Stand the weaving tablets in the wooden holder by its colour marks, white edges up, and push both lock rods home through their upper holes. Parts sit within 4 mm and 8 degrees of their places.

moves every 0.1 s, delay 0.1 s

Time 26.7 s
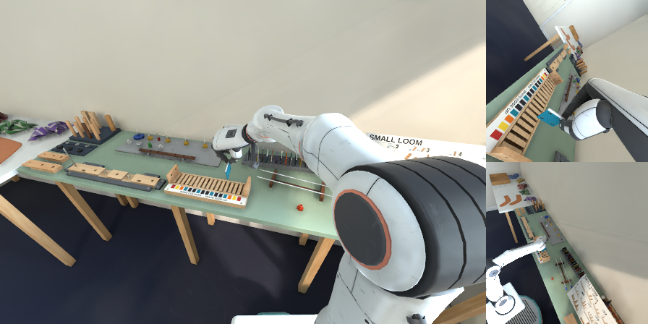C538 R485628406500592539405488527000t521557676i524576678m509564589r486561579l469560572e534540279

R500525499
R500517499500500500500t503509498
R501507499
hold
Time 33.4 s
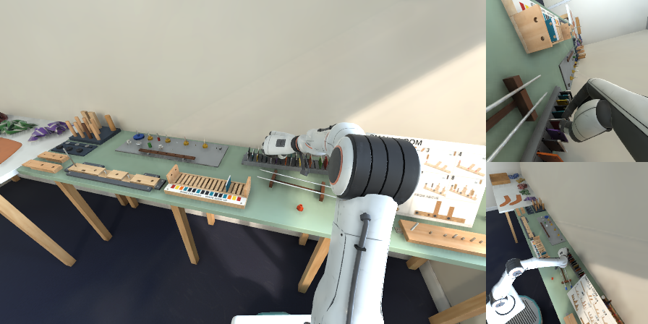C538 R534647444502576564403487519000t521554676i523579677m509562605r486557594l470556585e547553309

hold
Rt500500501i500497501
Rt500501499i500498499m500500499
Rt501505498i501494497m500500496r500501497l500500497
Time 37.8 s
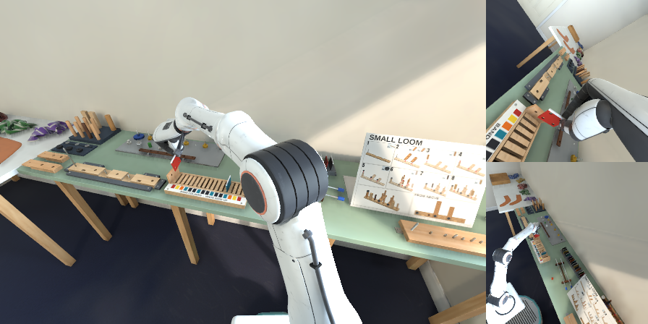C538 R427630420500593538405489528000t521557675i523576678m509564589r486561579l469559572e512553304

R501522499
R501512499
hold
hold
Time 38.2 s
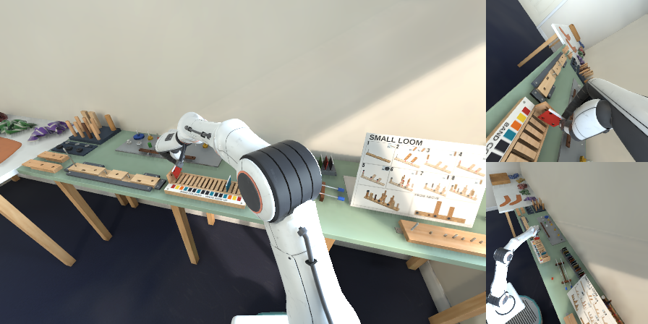C538 R426638420500593538405488528000t521557675i523576678m509564589r486561579l469559572e512554305

hold
hold
hold
R500503498500501501500
R500508497500503502500
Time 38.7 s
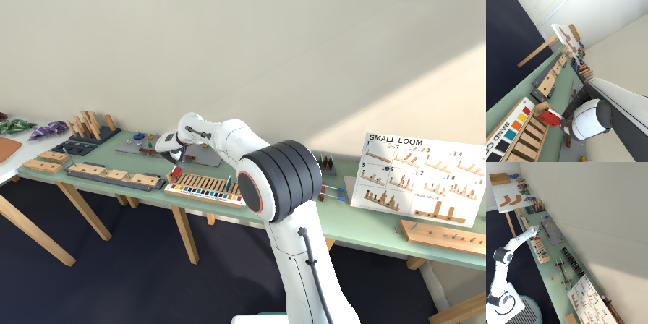C538 R426639420499593538405488528000t521557675i523576678m509564589r486561579l469559572e512554305

R500510497
R501508497
R501507496
R501506495
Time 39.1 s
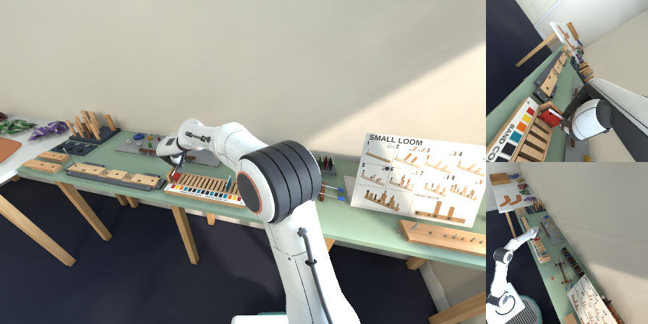C538 R426643419499593538406486530000t521557675i523576678m509564589r486561579l469559572e511554304

R503507498
R504507502
R504505504
R503503503
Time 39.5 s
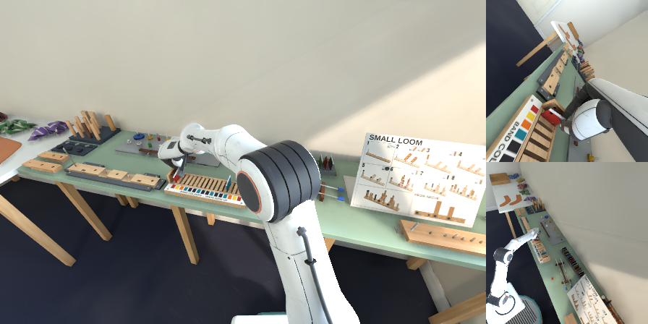C538 R427646419499593538406486530000t521557675i523576678m509564589r486561579l469559572e511555305

hold
R501500499
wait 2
Rt501505499i501494498
Rt500502499i500498499
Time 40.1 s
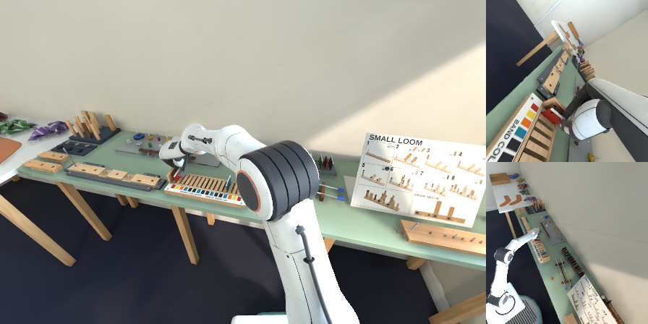C538 R427647420499593538406486530000t521557675i523576678m509564589r486561579l469559572e511555306

Rt500499500i500501500
Rt500499500i500502500
Rt501498500i500502500
Ri500503500
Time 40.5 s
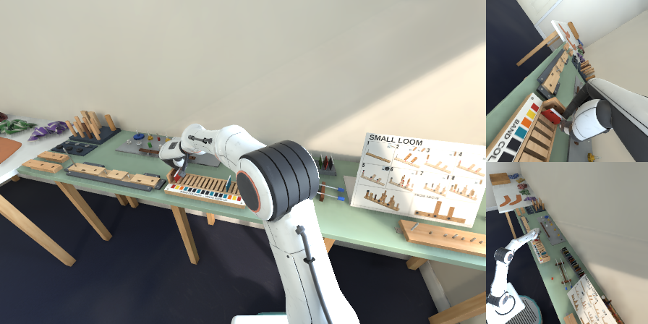C538 R427647420499593538406486530000t521554676i523577677m509564589r486561579l469559572e511555306

Rt500498500i499504501
Rt500499500i499505501
hold
Ri499506501
hold
Ri499507502
hold
Ri499508502r501500500l499500500
R500497499i499508502
R500488499i499509502
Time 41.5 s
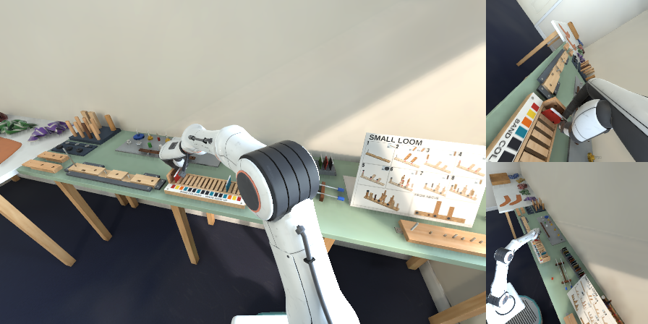C538 R428647420499593538406486530000t521553676i523578677m509564589r487561579l468559572e511555306

R499479499i498509502r499500500l501500500
R499474500
R501476500i499502500m500499502r499499502l501500502
R502486499t500498500i500497499m500500503r500496505l501498505
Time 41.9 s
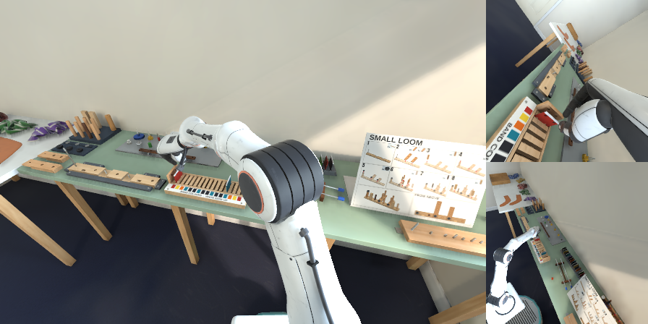C538 R427638420499593538406486530001t521553676i522586679m509564589r486561580l468559573e512553304

Rt500498501m500498510r500497509l502496506
R501499499t500497501m500499506r500499506l501498505
Ri500499500m499499510r500500503
Rm499500507r500500503l500500502
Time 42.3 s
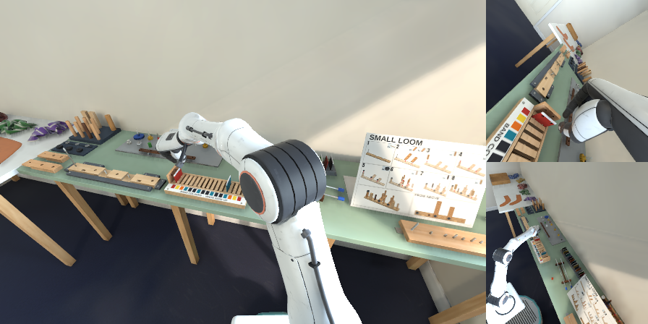C538 R427637420499593538406487530001t521550677i522584678m509562598r486558588l469556579e513553303

Rm499500507l500500502
Rr500500503l500500502
R501498499m500500502r500500503l501500502
Rr500500503l501500502
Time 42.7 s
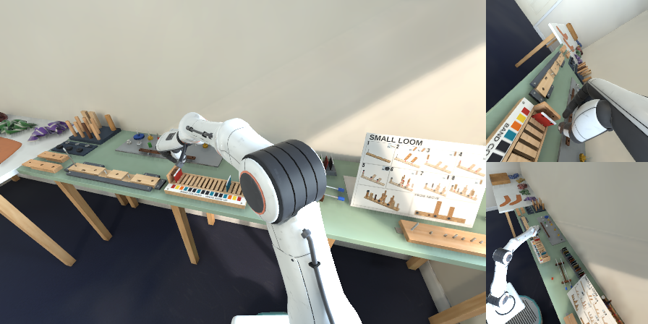C538 R427637420499593538406487530001t521550677i522583678m509562605r486557592l469556582e513553303

Rl501500502
Rl500500502
Rr500500501l500499502
hold
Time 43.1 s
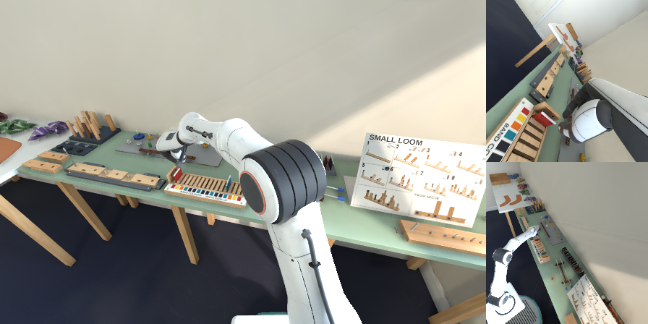C538 R427637420499593538406486530001t521550677i522583678m509562605r486557593l470556584e513553303

hold
R512499503t500503500i500497500
R525498506t501504499i501497499r500500499
R539498510499499500500t501512497i502489497m500500497r500500497l501501497
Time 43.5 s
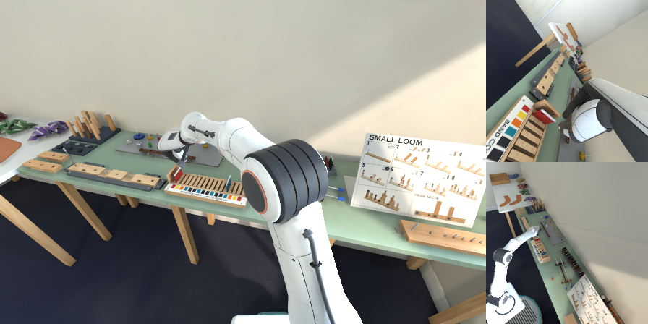C538 R432637421499593538406487530000t521552676i523581678m509562605r486557594l470555585e515552303

R548498512t500502500i500498500m501500500r499500500l501500500
R551500513498499500500t501507498i501493498m500500498r500500498l500500498
R551499513t499496501i499503501m500500502r500500502l500500502
R553498513498499500500l500500501
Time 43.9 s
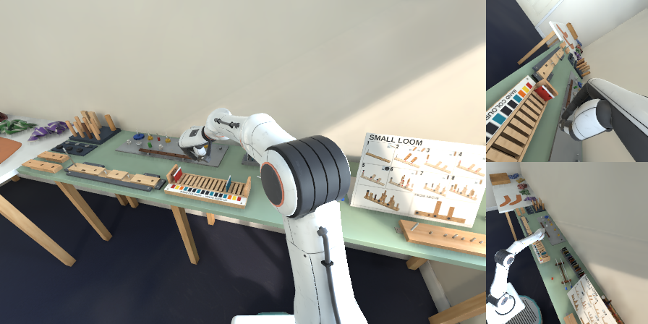C538 R453636427498593536405487529000t522557675i524576677m509562604r486557592l470556583e522551304

R552499513
R552499514498500500500t500498501
R551499513498500500500
R552499513498499500500
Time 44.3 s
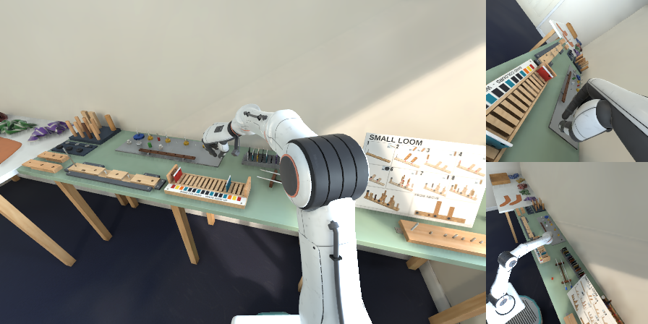C538 R476636432496594534405486528000t521553677i523579678m509562606r486557594l470555585e529552307

R551500513
R551499513498500499500
R552499513498500499500
R552499513
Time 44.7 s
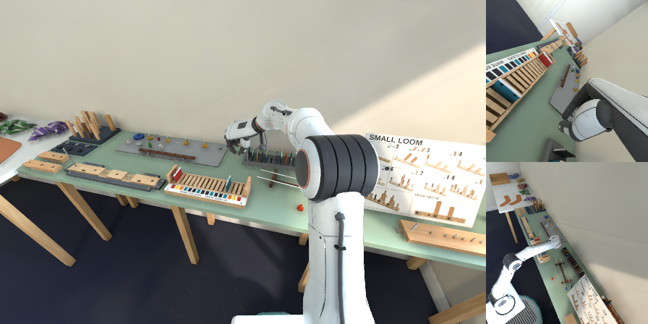C538 R498636438496595532405487527000t521553677i523579678m509562606r486557594l470555585e536555312

R551499513498499500500
R550498513
R551499514
R551499514498500499500
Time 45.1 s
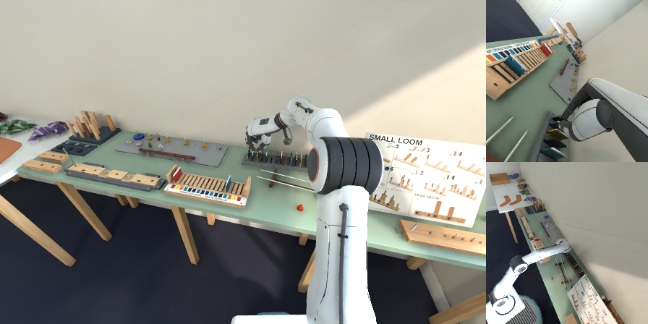C538 R520636444495595530404487526000t521553677i523579678m509562606r486557594l470555585e544560319

R551499513498499500500
R551500513498499500500
R550500513
R546501513499500500500
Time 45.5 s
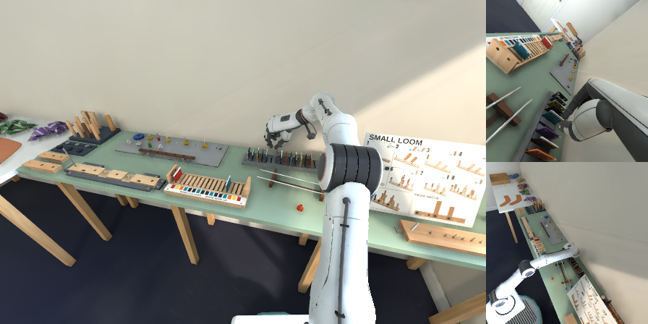C538 R542636450495596528404487525000t521553677i523579678m509562606r486557594l470555585e554572328

R541505511
R527511507499500499500
R513514503
R503508501
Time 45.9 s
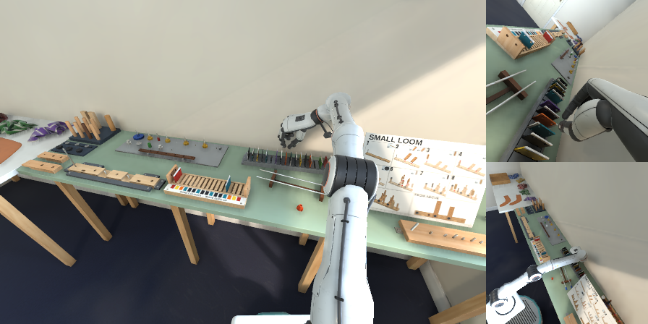C538 R555641453495596526404488525000t521553677i523579678m509562606r486557594l470555585e560583334

hold
hold
hold
hold
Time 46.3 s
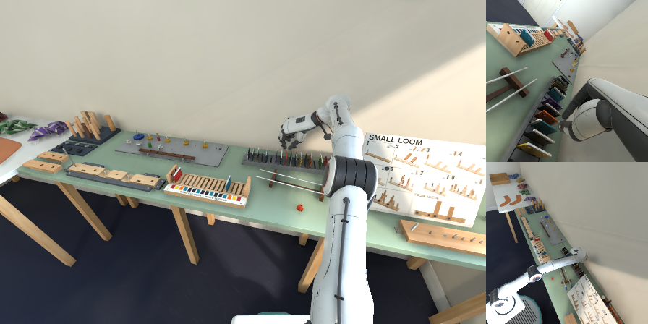C538 R555641453495596526404488525000t521553677i523579678m509562606r486557594l470555585e560583334

hold
R499500499
R498500499
hold
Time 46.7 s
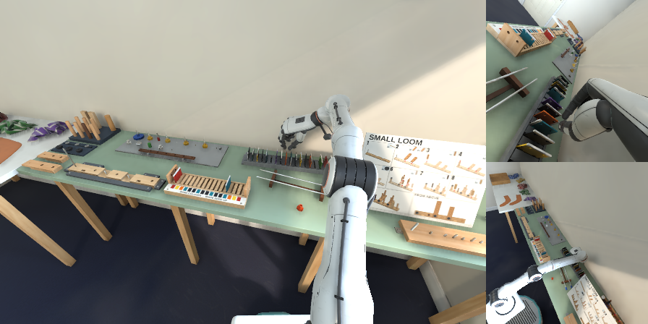C538 R555641453495596526404488525000t521553677i523579678m509562606r486557594l470555585e560583334

hold
hold
hold
hold
